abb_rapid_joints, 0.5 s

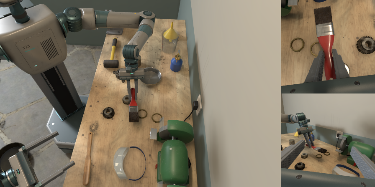R joints 52 31 -16 79 -62 82 -49, 695 -166 305, 5 100 -7, 99 -6 -10, 128. L joints 72 63 -69 125 -106 73 24, 581 259 117, 37 -28 -88, -60 -80 0, 23. Torso joints 744. Camera 1084 -105 1034, -44 37 -82, 64 77 0
T_ROB_R: MoveAbsJ [52.4,30.6,-15.6,79.2,-61.9,82.2,-48.9], vmax, fine, tool0;
T_ROB_R: g_MoveTo 128.0;
T_ROB_L: MoveAbsJ [72.1,62.6,-69.4,124.8,-105.6,72.5,24.4], vmax, fine, tool0;
T_ROB_L: g_MoveTo 23.4;
Set_torso [743.9];

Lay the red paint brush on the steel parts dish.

T_ROB_R: MoveAbsJ [52.4,30.6,-15.7,79.1,-61.9,82.2,-48.9], vmax, fine, tool0;
T_ROB_L: MoveAbsJ [65.8,83.5,-67.3,126.3,-94.5,62.3,3.1], vmax, fine, tool0;
T_ROB_L: g_MoveTo 0.4;
